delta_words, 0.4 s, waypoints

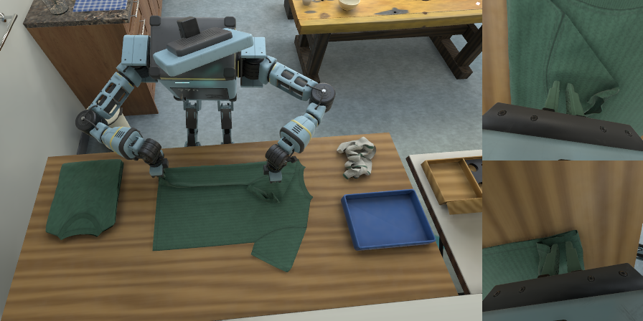R -352 1145 575, 1 100 0, -9 0 100, 14. L 146 1139 549, 1 100 1, 9 1 -100, 14. Base. Camera 1172, 1 87 49, 100 -1 0

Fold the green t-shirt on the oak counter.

R right 3 up 3 near 63 tipaway 0 L left 17 down 3 near 116 tipaway 0
